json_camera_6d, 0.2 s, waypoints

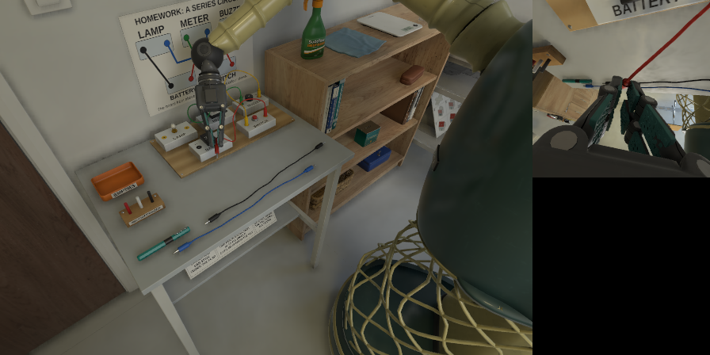R -137 -100 843, 9 99 4, 99 -10 12, 11. Base. Camera 647, 0 -70 -72
{"arm": {"position": [-0.137, -0.100, 0.843], "rotation": [-0.119, -0.025, 0.993, 0.988, -0.098, 0.116], "gripper": 0.011}, "base": [0.000, 0.000, 0.000]}

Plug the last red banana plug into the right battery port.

{"arm": {"position": [-0.147, -0.143, 0.828], "rotation": [-0.438, -0.206, 0.875, 0.869, -0.346, 0.354], "gripper": 0.000}, "base": [0.000, 0.000, 0.000]}
